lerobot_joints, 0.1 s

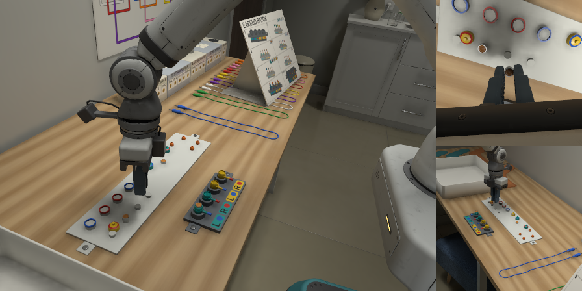R joints -16 46 93 0 41 -2, 621 166 63, 0 0 -100, 32 -95 0, 12. Torso joints 439. Base. Camera 375 597 464, 20 -83 -52, -95 -29 10
{"j1.pos": -16.5, "j2.pos": 45.8, "j3.pos": 93.2, "j4.pos": 0.1, "j5.pos": 40.9, "j6.pos": -2.2, "grip.pos": 11, "t1.pos": 439.1, "forward.pos": 0.0, "left.pos": 0.0, "turn_left.pos": 0.0}

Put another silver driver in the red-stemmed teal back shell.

{"j1.pos": -15.2, "j2.pos": 40.6, "j3.pos": 103.4, "j4.pos": 0.0, "j5.pos": 35.9, "j6.pos": 5.6, "grip.pos": 8, "t1.pos": 439.0, "forward.pos": 0.2, "left.pos": 0.0, "turn_left.pos": 0.0}
